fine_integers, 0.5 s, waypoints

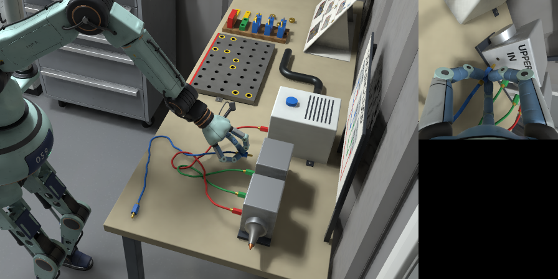R 699 122 65, 78 1 -63, 32 -87 38, 11, tips 0 -16 132, 7 4 132, -14 8 133. Base. Camera 839 -857 1053, -18 70 -69, 96 28 4
69877,12246,6500,25696,6816,12243,1123,0,-1645,13217,715,435,13207,-1358,849,13273,0,0,0

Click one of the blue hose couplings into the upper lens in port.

70722,12205,6197,25699,6797,12276,0,0,-1245,13018,555,337,13151,-860,344,12873,4,1,1
